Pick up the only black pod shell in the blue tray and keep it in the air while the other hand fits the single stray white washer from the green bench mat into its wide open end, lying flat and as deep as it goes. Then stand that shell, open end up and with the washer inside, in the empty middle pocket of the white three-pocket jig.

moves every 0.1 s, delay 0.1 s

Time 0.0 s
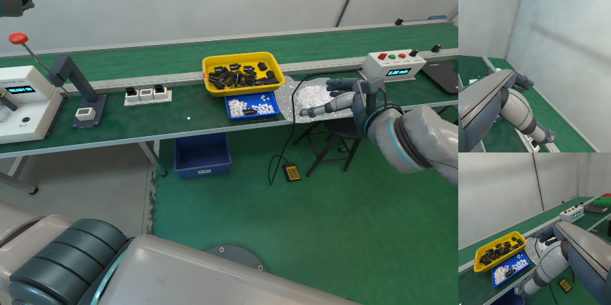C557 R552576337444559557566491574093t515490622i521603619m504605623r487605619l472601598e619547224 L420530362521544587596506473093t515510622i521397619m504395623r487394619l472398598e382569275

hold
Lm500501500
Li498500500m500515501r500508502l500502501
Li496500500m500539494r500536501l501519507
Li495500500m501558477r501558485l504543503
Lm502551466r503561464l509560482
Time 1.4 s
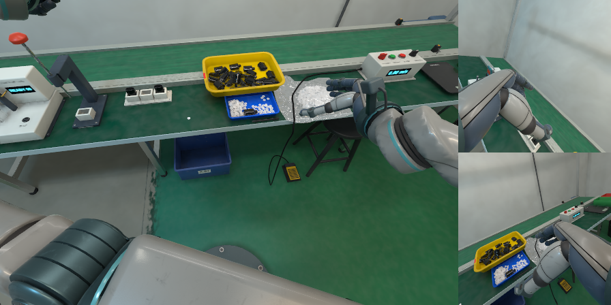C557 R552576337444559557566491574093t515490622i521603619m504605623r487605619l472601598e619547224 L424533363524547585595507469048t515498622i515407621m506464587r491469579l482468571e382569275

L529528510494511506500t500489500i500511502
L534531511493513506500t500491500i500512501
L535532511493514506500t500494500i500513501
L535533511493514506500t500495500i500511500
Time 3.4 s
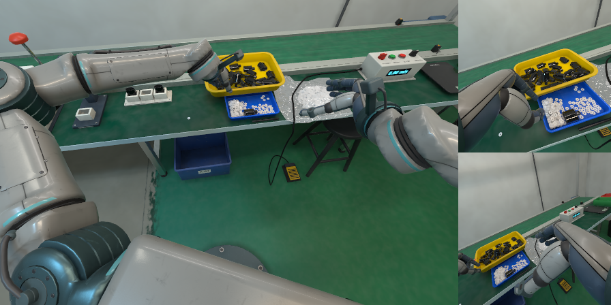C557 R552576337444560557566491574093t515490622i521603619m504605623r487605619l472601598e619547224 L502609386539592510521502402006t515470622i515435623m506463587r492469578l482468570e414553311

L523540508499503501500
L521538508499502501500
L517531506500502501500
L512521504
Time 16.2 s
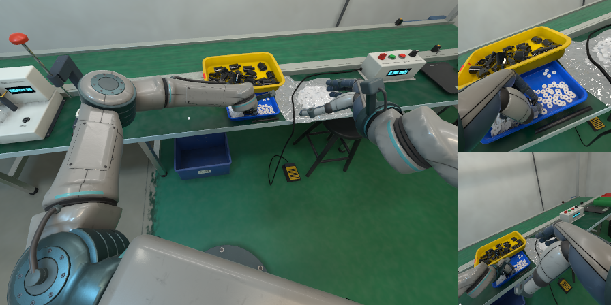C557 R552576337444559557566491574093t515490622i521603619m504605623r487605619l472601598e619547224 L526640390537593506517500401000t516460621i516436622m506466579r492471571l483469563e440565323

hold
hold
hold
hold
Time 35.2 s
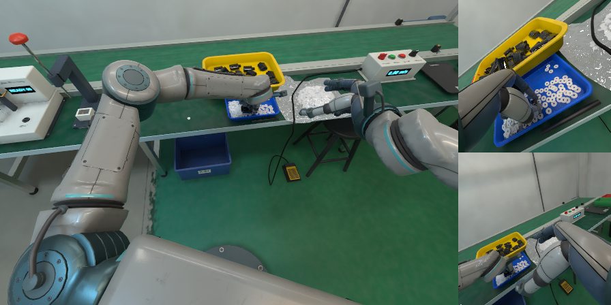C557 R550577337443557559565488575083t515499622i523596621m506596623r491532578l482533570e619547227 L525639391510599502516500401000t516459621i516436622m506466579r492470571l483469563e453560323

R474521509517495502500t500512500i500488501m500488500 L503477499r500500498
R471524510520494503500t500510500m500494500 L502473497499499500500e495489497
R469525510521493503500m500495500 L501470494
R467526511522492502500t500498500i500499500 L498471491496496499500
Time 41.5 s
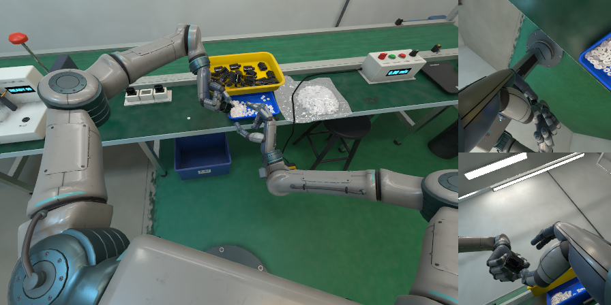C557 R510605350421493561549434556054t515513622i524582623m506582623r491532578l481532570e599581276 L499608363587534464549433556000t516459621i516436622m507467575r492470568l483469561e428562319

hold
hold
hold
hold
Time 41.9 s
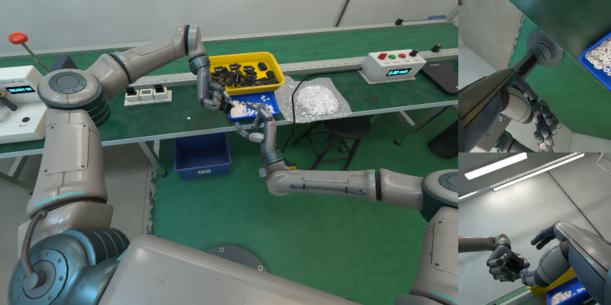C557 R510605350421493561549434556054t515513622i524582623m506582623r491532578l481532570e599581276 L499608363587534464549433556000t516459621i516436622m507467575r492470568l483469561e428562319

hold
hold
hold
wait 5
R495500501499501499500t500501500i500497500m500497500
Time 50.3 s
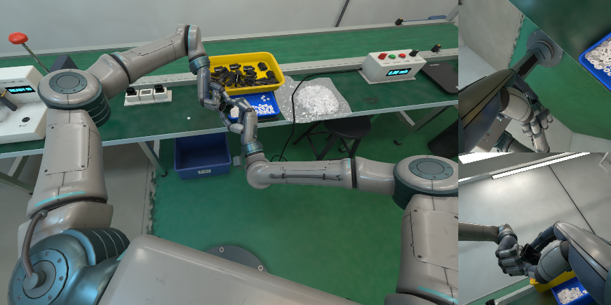C557 R497604357426502567550434557030t515525622i524569623m506569623r492529564l483531557e589581284 L499608363587534464549433556000t516458621i516436622m507467571r492471563l482469557e428562319

hold
hold
hold
hold
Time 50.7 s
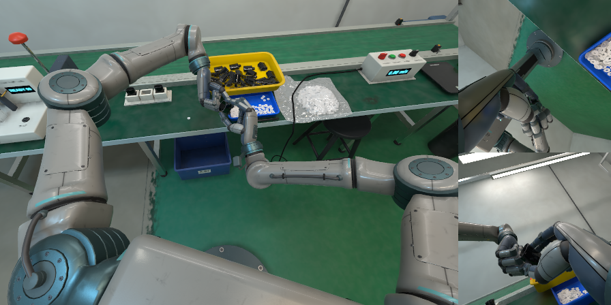C557 R497604357426502567550434557030t515525622i524569623m506569623r492529564l483531557e589581284 L499608363587534464549433556000t516458621i516436622m507467571r492471563l482469557e428562319

hold
hold
hold
hold
hold
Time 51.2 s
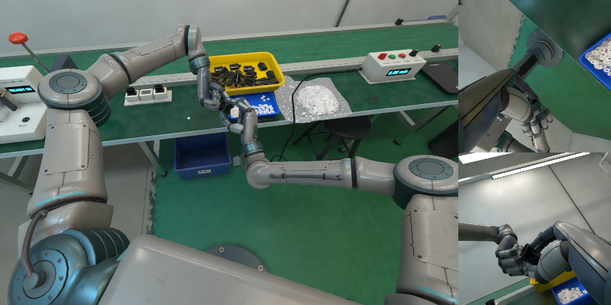C557 R497604357426502567550434557030t515525622i524569623m506569623r492529564l483531557e589581284 L499608363587534464549433556000t516458621i516436622m507467571r492471563l482469557e428562319

hold
hold
hold
hold
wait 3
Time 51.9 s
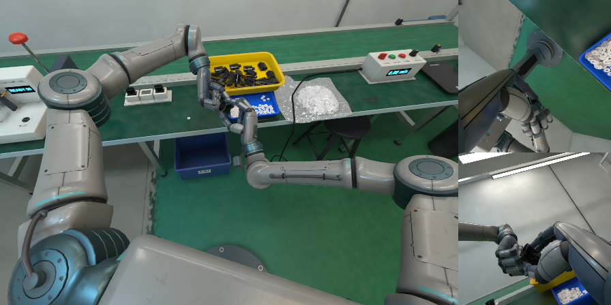C557 R497604357426502567550434557030t515525622i524569623m506569623r492529564l483531557e589581284 L499608363587534464549433556000t516458621i516436622m507467571r492471563l482469557e428562319

hold
hold
Lt499489495
hold
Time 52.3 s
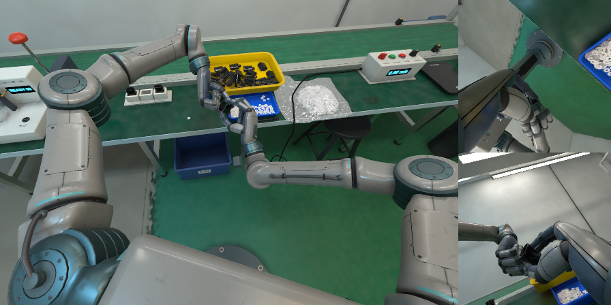C557 R497604357426502567550434557030t515525622i524569623m506569623r492529564l483531557e589581284 L499608363587534464549433556000t516458621i516436622m507467571r492471563l482469557e428562319

hold
hold
hold
Rt502525491
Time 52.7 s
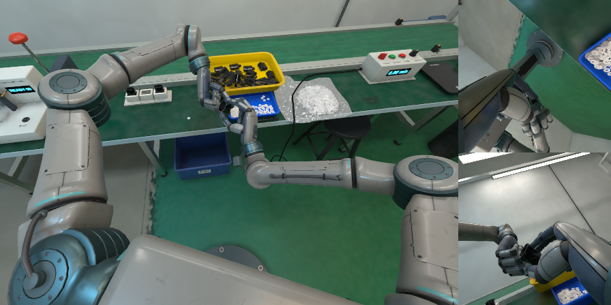C557 R497604357426502567550434557030t515525622i524569623m506569623r492529564l483531557e589581284 L499608363587534464549434556000t516457621i516436622m507467571r492471563l482469557e428562319

hold
hold
hold
hold
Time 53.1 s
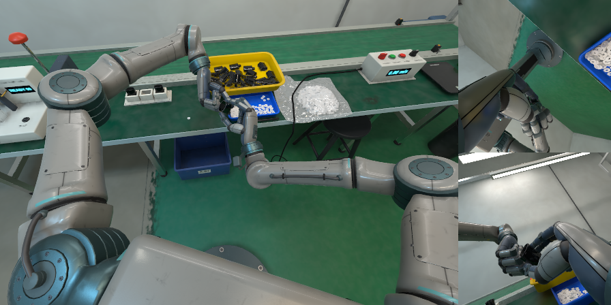C557 R497604357426502567550434557030t515525622i524569623m506569623r492529564l483531557e589581284 L499608363587534464549433556000t516457621i516436622m507467571r492471563l482469557e428562319

hold
hold
hold
hold
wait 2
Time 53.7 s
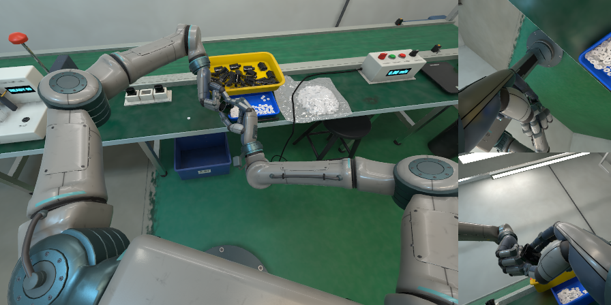C557 R497604357426502567550434557030t515525622i524569623m506569623r492529564l483531557e589581284 L499608363587534464549433556000t516457621i516436622m507467571r492471563l482469557e428562319

hold
hold
hold
hold
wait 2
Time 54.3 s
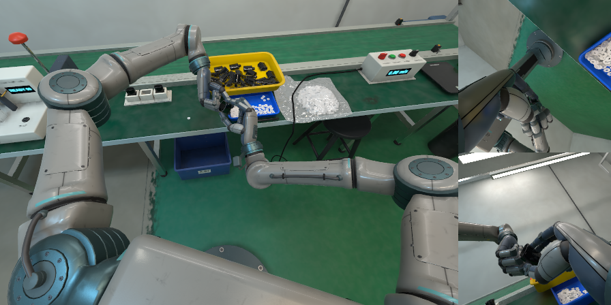C557 R497604357426502567550434557030t515525622i524569623m506569623r492529564l483531557e589581284 L499608363587534464549433556000t516457621i516436622m507467571r492471563l482469557e428562319

hold
hold
hold
hold
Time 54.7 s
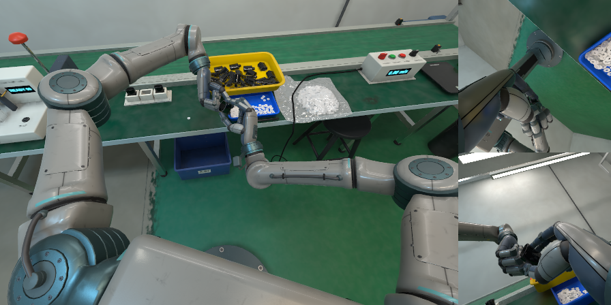C557 R497604357426502567550434557030t515525622i524569623m506569623r492529564l483531557e589581284 L499608363587534464549433556000t516457621i516436622m507467571r492471563l482469557e428562319

hold
Lt499493497i501508498l501500500
Lt500498500i500502500r500500499l501500500
Lt500502500i500498500r500500501l500500501
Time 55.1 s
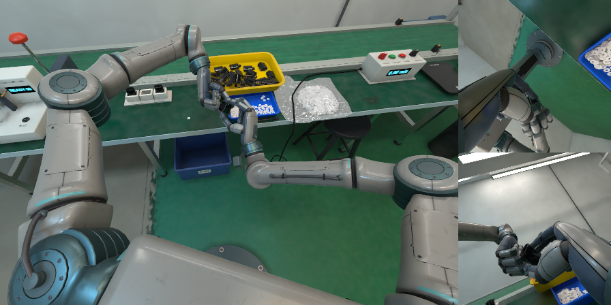C557 R497604357426502567550434557030t515525622i523569623m506569623r492529564l483531557e589581284 L499608363587534464549433556000t516458621i515435622m507467571r492471563l482469557e428562319

Lt500504500i500497500r500500501l500500501
Lt499510500i500494500m500500502r500500502l500500502
Lt499516500i500492500m500499507r500500503l501500506
Lt499517500i500496500m500499511r499499509l501500504
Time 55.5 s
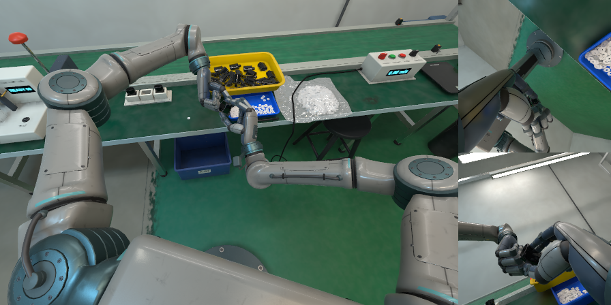C557 R497605357426502567550435557030t515525622i523569623m506569623r492529564l483531557e589581284 L499608363587534464549433556004t516467622i515429623m507467573r492471566l482470559e428562319

Lt499509500i499501500m500499506l500499508
Lt500502501i500504500m500499503
Lt500498501i500503500m500499503r500499503l500499504
Lt500498500r500499503l500499502
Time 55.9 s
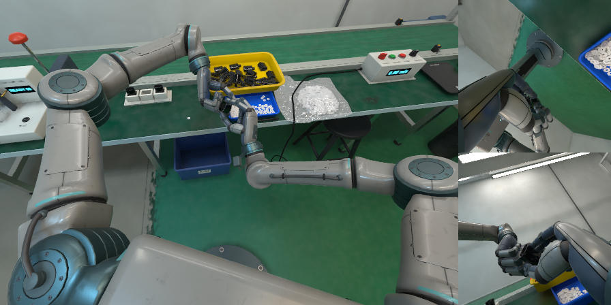C557 R497605357426502567550435557030t515525622i523569623m506569623r492529564l483531557e589581284 L499608363587534464549433556012t515475622i515431623m507466580r491470574l482469566e428562319

Lm499498506r500499503l500499502
Ll500499502
Lr500499502l500499504
L500500501
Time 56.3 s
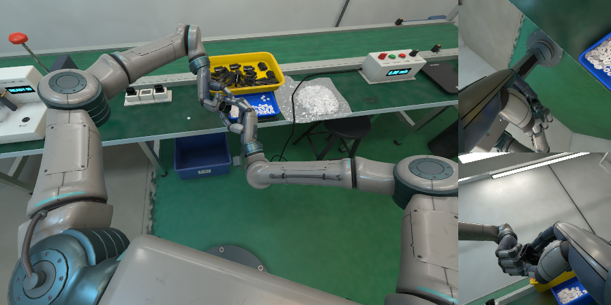C557 R497604357426502567550435557030t515525622i523569623m506569623r492529564l483531557e589581284 L499608363587534464549433556012t515474622i515431623m506464586r491469577l482468568e428562319

L498501503m500500501l500500502
L495503507
L491505513501500501500
L486505516503502503500
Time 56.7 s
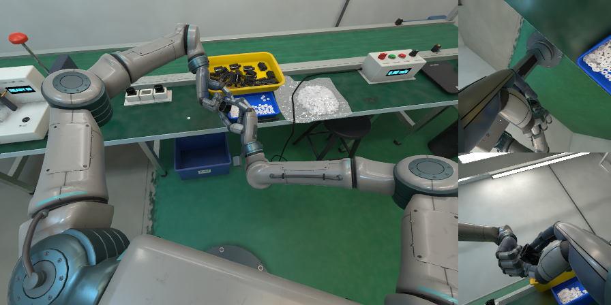C557 R497604357426502567550435557030t515525622i523569623m506569623r492529564l483531557e589581284 L497609366587535464550433556012t515474622i515431623m506464587r491469578l481468570e430563320

L480504517506505507500
L476503516510507511500
L473502513514510514500
L471501511516512516500
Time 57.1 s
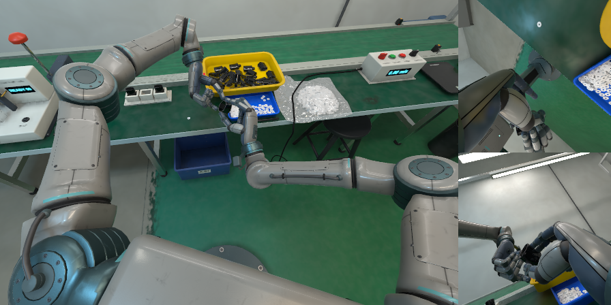C557 R497605357426502567550435557030t515525622i523569623m506569623r492529564l483531557e589581284 L486611373576552461565435540012t515474622i515431623m506464587r491469578l481468570e434558321

R499500500 L473501509516512517500
R496501500498500502500 L475503509517512518500
R490502501495501505500 L477505508517512518500
R482502501491501508500 L479506506517512518500
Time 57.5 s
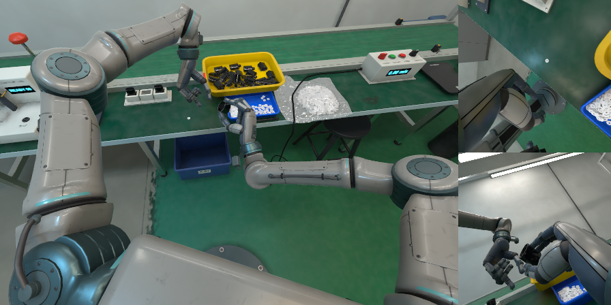C557 R495605357426501567552439559030t515525622i523569623m506569623r492529564l483531557e587582285 L474613377552578466585448511012t515474622i515431623m506464587r491469578l481468570e432551318

R473504501487502513500e481513508 L480506505517512518500
R467505502484503517500e475518509 L481506505516512517500
R464505502482503518500 L482507505516512517500
R463505502482502518500 L482508505516511517500
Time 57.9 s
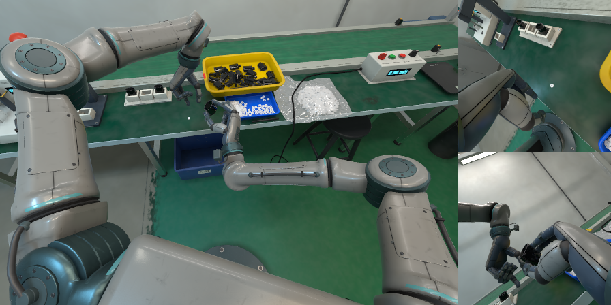C557 R481607358428500570566467568030t515525622i523569623m506569623r492529564l483531557e576588289 L464617380524595481595473484012t515474622i515431623m506464587r491469578l481468570e427547315

R466505502483502517500 L483508504515511516500
R471504502486502514500 L485507503513510514500
R480502501490502509500 L490504502509506510500
R488501500494501506500 L494503502506504506500
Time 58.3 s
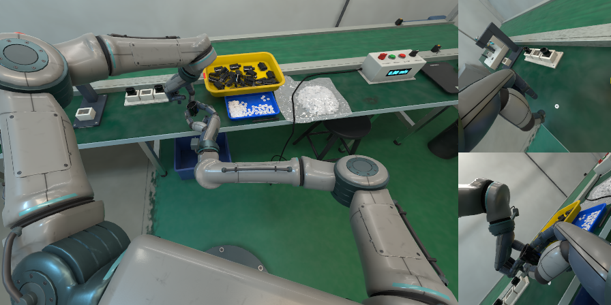C557 R469608359430500572572496570030t515525622i523569623m506569623r492529564l483531557e565592291 L457620382502600497594497467012t515474622i515431623m506464587r491469578l481468570e424544313

R495501500497500503500
L499501500
hold
hold
Li500499500
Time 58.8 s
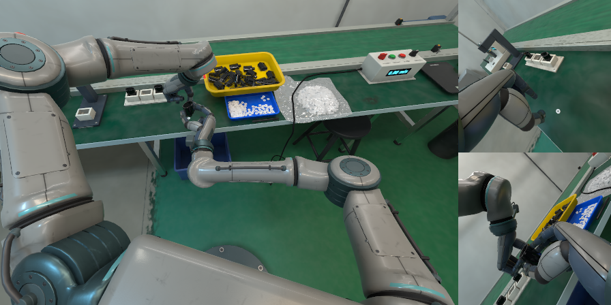C557 R468608359430500572572500570030t515525622i523569623m506569623r492529564l483531557e563593291 L457620382500600500594500466012t515474622i515431623m506464587r491469578l481468570e424544312

Lt499505501i499493500
Lt499517502i499481499
Lt500527502i500472497
Lt501527500i501473496
Lt501518499i501483496
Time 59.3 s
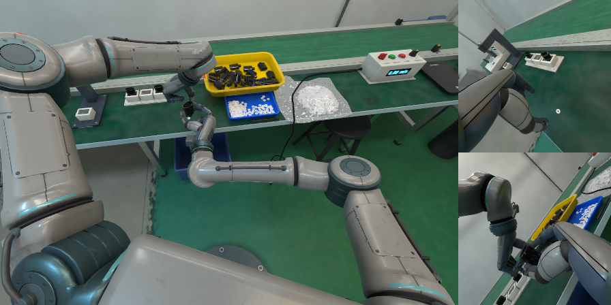C557 R468608359430500572572500570030t515525622i523569623m506569623r492529564l483531557e563593291 L457620382500600500594500466050t515498624i515404621m506464587r491469578l481468570e424544313

Lt500512498
hold
hold
R500499500499501500500 L500501500t500493499i500507502
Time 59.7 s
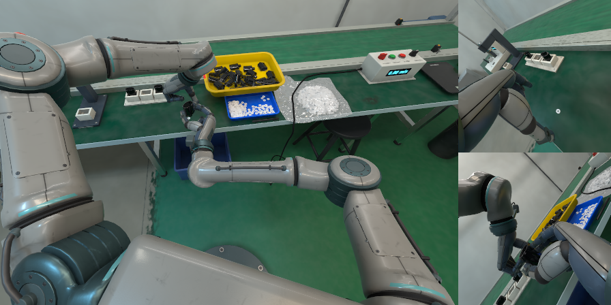C557 R468608359430500572572500570030t515525622i523569623m506569623r492529564l483531557e563593291 L457620382500600500594500466065t515510622i516397619m506464587r491469578l481468570e424544313

R500498499498502499500 L500502500t500488500i500511503
R499498499497502499500 L500504500t500488500
R499498499497502499500 L500506500t500491497i499508500
L500508500t500489489i500511491
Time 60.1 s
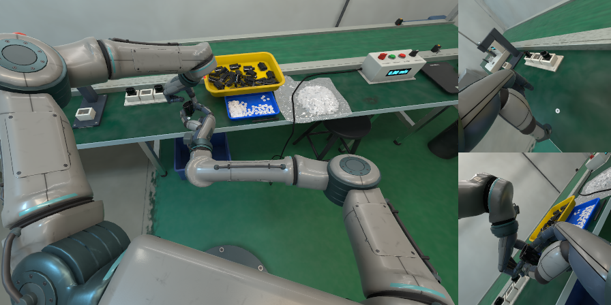C557 R468607359433503574574502567030t515525622i523569623m506569623r492529564l483531557e563592291 L457622382500600500594500466046t515497622i515408622m506464587r491469578l481468570e424545313

L500508500t500490488i501513484
R500500500499500500500 L500508500t501489488i501510485
L500508500t502488491i502509491
L500508500t502489494i502510497
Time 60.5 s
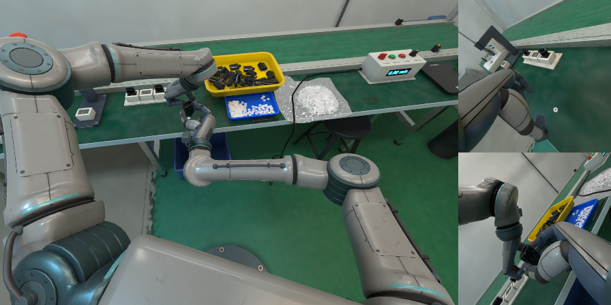C557 R468607359433505574574502567030t515525622i523569623m506569623r492529564l483531557e562592292 L457625382500600500594500466024t516482607i516423606m506464587r491469578l481468570e424547314

L500508500t501488496i501511499
L500508500t500498499i500503499m500500499r500500499l501500500
L500508500t500497499i500504499m500501497r500501496l501500498
L500507500t500499500i500502500m501500500r500500499l501500501
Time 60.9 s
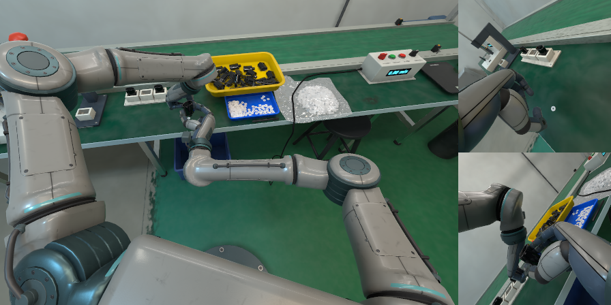C557 R468607359433504574574502567030t515525622i523569623m506569623r492529564l483531557e562592292 L457629382500600500594500466012t517474604i517431605m506464586r491469578l482468570e424548314

L500507500m500500501
L500505500t500501500r500500501
L500503500t500498499i500504499m500500499r500501499l500500499
Lt500499500i500501500m500499500r500500499l500499500
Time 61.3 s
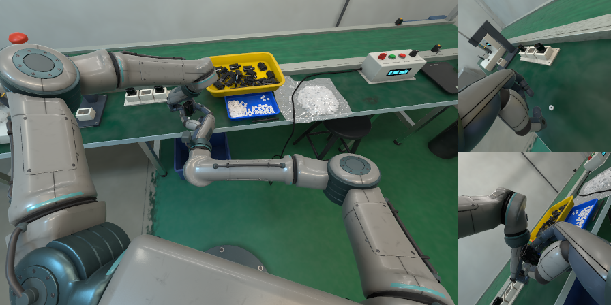C557 R468607359433504574574502567030t515525622i523569623m506569623r492529564l483531557e562592291 L457631382500600500594500466009t517473604i518434605m506464586r491469578l482468570e425549315

Lt501497499i501504498m500500499r500500498l501500499
Lt500499500i500499500m500500501r500500501l500499501
Lm500500501r500500501l500500501
Lt500500501e498504501
Re500504499 Le494510501
L500501500e491516501
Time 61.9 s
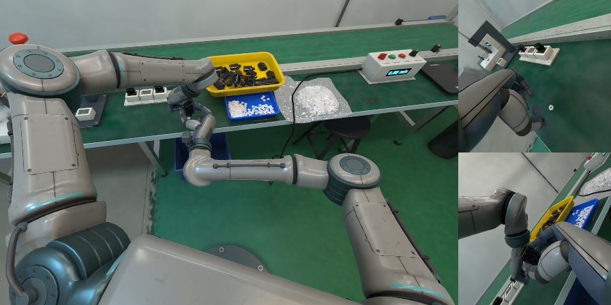C557 R468607359433504574574502567030t515525622i523569623m506569623r492529564l483531557e563592291 L457631382500600500594500466007t517471604i518434605m506464587r491469578l482468570e423551315

Le490519501
Le492517501
L501500500e493518501
L501503501e496514501
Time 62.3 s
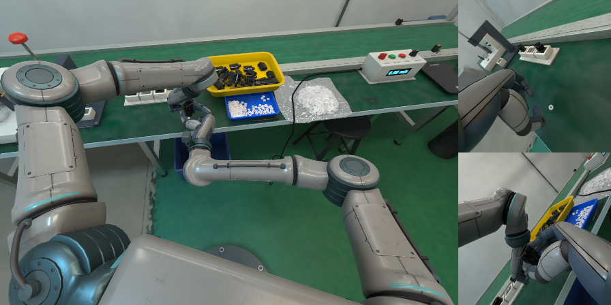C557 R468607359433505574574503567030t515525622i523569623m506569623r492529564l483531557e563593291 L457631382500600500594500466007t518471604i518434605m506464587r491469579l482468570e420559315

L501508502e500510502
L502513503
L502519504
L502520504
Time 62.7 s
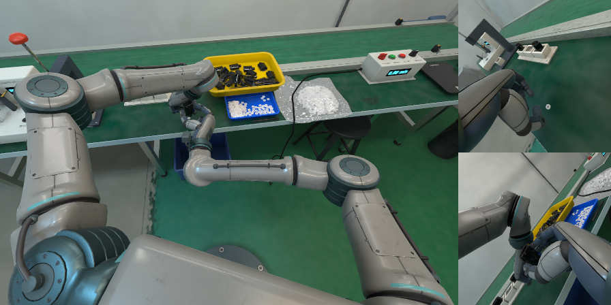C557 R468607359433504574574502567030t515525622i523569623m506569623r492529564l483531557e563593291 L457636383500600500594500466007t518471604i518434605m506464587r491469579l482468570e421564317

L502519502
L501514501
L500511500
Rt501525492i499485497m500487496 L500508500
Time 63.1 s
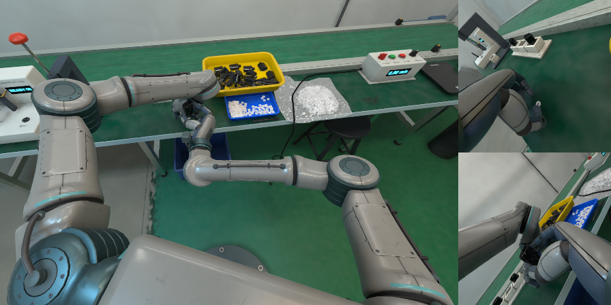C557 R468608359433505574574503567030t515525622i523569623m506569623r492529564l483531557e563593291 L458643384500600500594500466007t518471604i518434605m506464587r491469579l482468570e422567318

L500507500e499507500
hold
hold
Rt504526491 Li500499501
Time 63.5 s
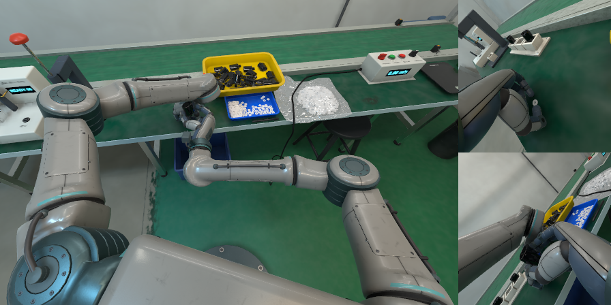C557 R468608359433504574574502567029t513524622i524567623m507569624r492529564l483531557e563593291 L458645384500600500594500466007t518471604i518434604m506464587r491469579l482468570e422569318

L500502500
Li499499502
Rt506526491
Lt500497500i500502501
Lt500495500i501504500
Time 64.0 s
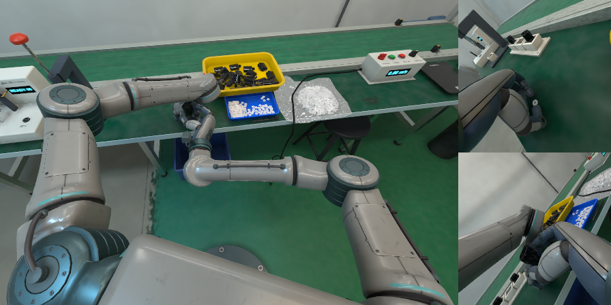C557 R468608359433504574574502567030t514524622i524568623m507569623r492529564l483531557e563593291 L458645384500600500594500466006t518471604i518434605m506464587r491469579l482468570e422569318

L500503500
Lt500497500i501504500
Lt500498500i500504500
Li500504500
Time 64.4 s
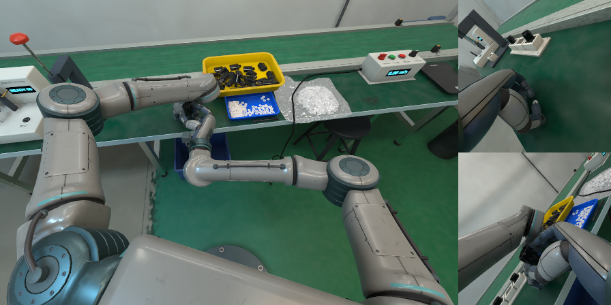C557 R468608359433504574574502567030t515524622i524568623m507569623r492529564l483531557e563593291 L458645384500600500594500466000t518466604i519437604m506464587r491469579l482468570e422569318

Lt500503500i500504500
Li501504499
Li501505499
hold
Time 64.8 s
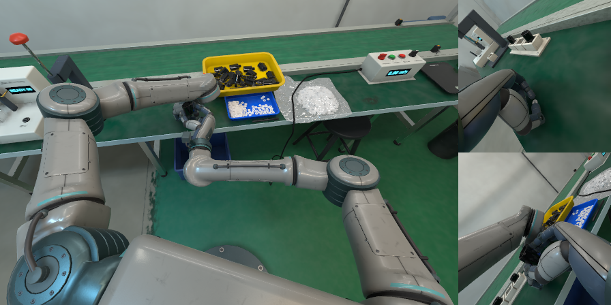C557 R468608359433504574574502567030t515524622i524568623m507569623r492529564l483531557e563593291 L458645384500600500594500466000t518467604i519441604m506464587r491469579l482468570e422569318

Li500504499
Li500502500
Lt500498499i500502499m500500499r500500498l501500499
Lt500496499i500503498m500502496r500501496l501501496
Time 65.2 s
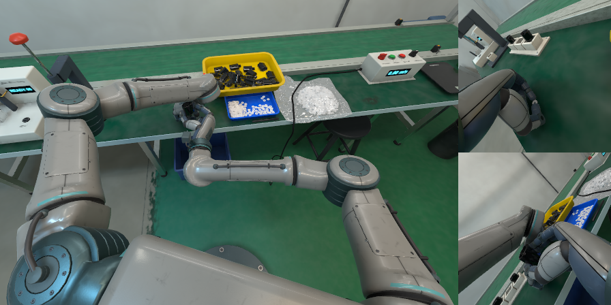C557 R468608359433504574574502567030t515524622i524568623m507569623r492529564l483531557e563593291 L458645384500600500594500466000t518467603i519445603m506464587r491469578l482468570e422569318

Lt500496499l502501496
Lt500496499i501504498m500502496r500501496l502501496
Li501504498m500502496r500501496l501500496
Lm500502496r500501496l501501496
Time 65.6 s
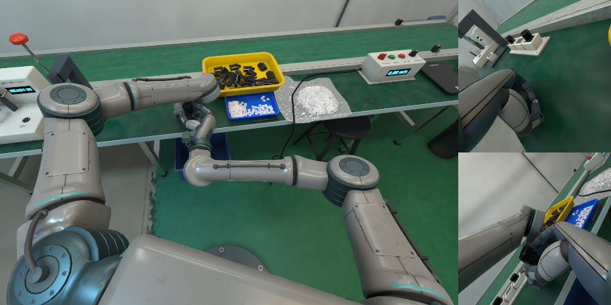C557 R468608359433504574574502567030t515524622i524568623m507569623r492529564l483531557e562593291 L458645384500600500594500466000t518464604i519444603m507466582r492470574l483469565e422569318

Lm500501496r500501496l501500496
Lm500501496r500501496
Rt505526491m499488496
Lm500500496r500501496l500500498
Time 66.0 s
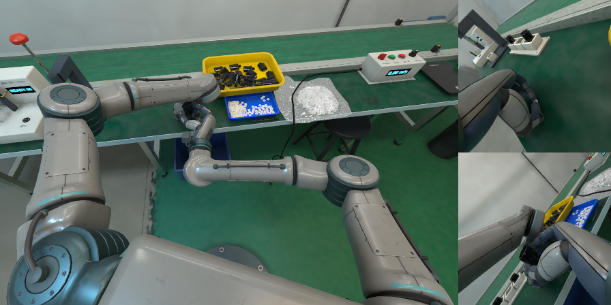C557 R468608359433504574574502567030t515524622i524568623m507569623r492529564l483531557e563593291 L458645384500600500594500466000t518464604i520444603m507468577r492471570l484469561e422569318

hold
hold
hold
Lm500500498r500499498
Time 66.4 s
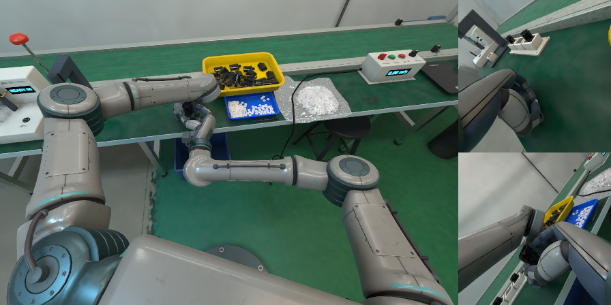C557 R468608359433504574574502567030t516524622i524568623m507568623r492529564l483531557e563593291 L458645384500600500594500466000t518464604i520444603m507467573r492471567l483469558e422569318

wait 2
L499500500
L499498500r500500497
L500493500
L500488500
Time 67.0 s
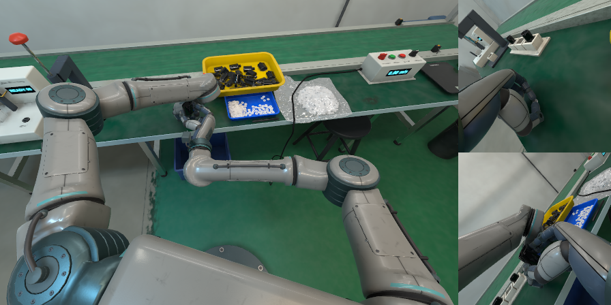C557 R468608359433505574574503567030t516524622i524568623m507568623r492529564l483531557e563593291 L458644384500600500594500466000t518464604i520444604m507467572r492471566l483469558e422568318

L500481500500501500500t500500499i500504498m500500501r499499499l500500502
Rt502527490i497486496m499489496 L500474500500502500500i500503498m500500503r499499501l500500503
L500464500500504500500m500499504r499499502l500500504
L500456500500507500500m500499504r500500502l501500504
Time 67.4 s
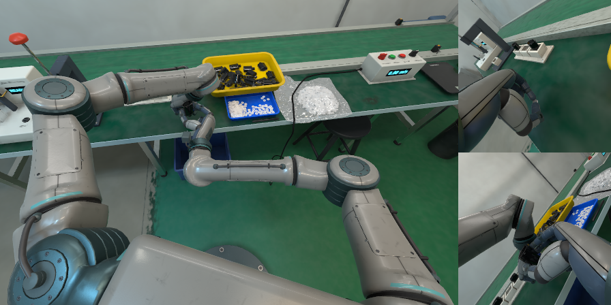C557 R468608359433504574574502567029t516524622i523568623m507568623r492529564l483531557e563593291 L458632384500600500593500463000t518465604i519444603m507467575r492470568l483469560e420562316

L500450499500509500500
L500447499500511500500e490481490
L500446500500512500500
L500447499500512500500t500499498i501503498m500500501
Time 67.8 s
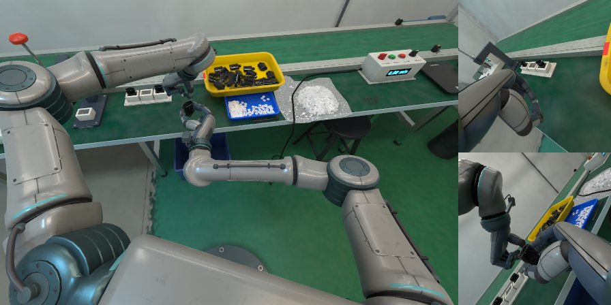C557 R468608359433504574574502567029t516524622i523568623m506568623r492529564l483531557e563593291 L458609384501600500586500448000t518465604i519444603m507467577r492470570l483470562e415553311

L502452493499511501500t500497498i501504498m500501500
L505460486499510501500t500498498
L508473474500510500500t500497498m500500499r500500498
Rt502526491 L510487464500508500500t499499498r500500499
